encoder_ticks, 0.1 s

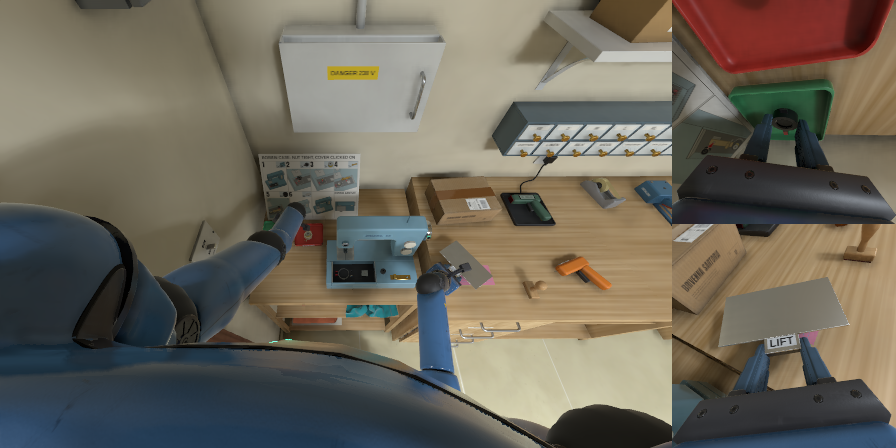R joints -5 -8 93 -44 -56 -116, 506 -302 922, 56 -52 -65, -68 -73 0, 44. L joints 9 34 26 -38 -57 97, 570 410 830, 5 53 -85, -100 9 0, 34. Torso joints 832. Base. Head 15 57. Camera 98 17 1744, 52 14 -84, 25 -97 0
1985,1962,3101,1552,1414,731,44,2151,2430,2339,1616,1401,3148,34,832,0,0,2048,2215,2701

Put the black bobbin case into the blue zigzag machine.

1985,1961,3102,1550,1415,733,34,2151,2418,2369,1623,1387,3135,0,832,0,0,2048,2214,2701
